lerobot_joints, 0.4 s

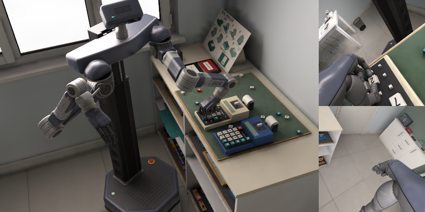R joints 104 68 -37 130 94 -109 15, 276 -365 319, 1 0 -100, 100 1 1, 96, tips 15 -12 123, 21 106 124, 4 106 125, -13 107 122, -28 104 102. L joints -20 83 116 90 -90 -100 167, 344 268 46, 0 0 -100, 51 86 0, 8, tips 18 -30 107, 19 -62 108, 7 -45 62, -10 -42 56, -22 -41 51. Torso joints 592. Base. Camera 1314 -1035 1406, -56 55 -62, 73 68 -7
{"right_j1.pos": 104.1, "right_j2.pos": 68.4, "right_j3.pos": -36.5, "right_j4.pos": 129.6, "right_j5.pos": 94.1, "right_j6.pos": -108.6, "right_j7.pos": 14.6, "right_grip.pos": 100, "right_thumb_x.pos": 14.9, "right_thumb_y.pos": -12.0, "right_thumb_z.pos": 123.1, "right_index_x.pos": 21.1, "right_index_y.pos": 105.7, "right_index_z.pos": 124.2, "right_middle_x.pos": 3.9, "right_middle_y.pos": 106.3, "right_middle_z.pos": 125.3, "right_ring_x.pos": -12.5, "right_ring_y.pos": 106.7, "right_ring_z.pos": 121.6, "right_little_x.pos": -28.1, "right_little_y.pos": 104.4, "right_little_z.pos": 102.2, "left_j1.pos": -19.5, "left_j2.pos": 82.6, "left_j3.pos": 116.2, "left_j4.pos": 89.7, "left_j5.pos": -90.4, "left_j6.pos": -99.9, "left_j7.pos": 167.2, "left_grip.pos": 8, "left_thumb_x.pos": 18.5, "left_thumb_y.pos": -30.3, "left_thumb_z.pos": 106.8, "left_index_x.pos": 18.5, "left_index_y.pos": -61.7, "left_index_z.pos": 108.2, "left_middle_x.pos": 6.7, "left_middle_y.pos": -45.1, "left_middle_z.pos": 62.3, "left_ring_x.pos": -10.4, "left_ring_y.pos": -42.3, "left_ring_z.pos": 56.1, "left_little_x.pos": -21.8, "left_little_y.pos": -41.5, "left_little_z.pos": 50.8, "t1.pos": 592.3, "forward.pos": 0.0, "left.pos": 0.0, "turn_left.pos": 0.0}

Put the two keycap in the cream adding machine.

{"right_j1.pos": 104.1, "right_j2.pos": 68.4, "right_j3.pos": -36.5, "right_j4.pos": 129.6, "right_j5.pos": 94.1, "right_j6.pos": -108.6, "right_j7.pos": 14.5, "right_grip.pos": 100, "right_thumb_x.pos": 14.9, "right_thumb_y.pos": -12.0, "right_thumb_z.pos": 123.1, "right_index_x.pos": 21.1, "right_index_y.pos": 105.6, "right_index_z.pos": 124.3, "right_middle_x.pos": 3.9, "right_middle_y.pos": 106.3, "right_middle_z.pos": 125.3, "right_ring_x.pos": -12.6, "right_ring_y.pos": 106.7, "right_ring_z.pos": 121.6, "right_little_x.pos": -28.2, "right_little_y.pos": 104.3, "right_little_z.pos": 102.2, "left_j1.pos": -19.8, "left_j2.pos": 83.1, "left_j3.pos": 115.8, "left_j4.pos": 90.3, "left_j5.pos": -90.7, "left_j6.pos": -100.3, "left_j7.pos": 167.0, "left_grip.pos": 11, "left_thumb_x.pos": 18.5, "left_thumb_y.pos": -27.8, "left_thumb_z.pos": 106.9, "left_index_x.pos": 18.2, "left_index_y.pos": -63.8, "left_index_z.pos": 108.4, "left_middle_x.pos": 6.7, "left_middle_y.pos": -44.4, "left_middle_z.pos": 62.8, "left_ring_x.pos": -10.6, "left_ring_y.pos": -42.5, "left_ring_z.pos": 55.9, "left_little_x.pos": -21.5, "left_little_y.pos": -41.5, "left_little_z.pos": 50.7, "t1.pos": 592.2, "forward.pos": 0.0, "left.pos": -0.1, "turn_left.pos": 0.0}
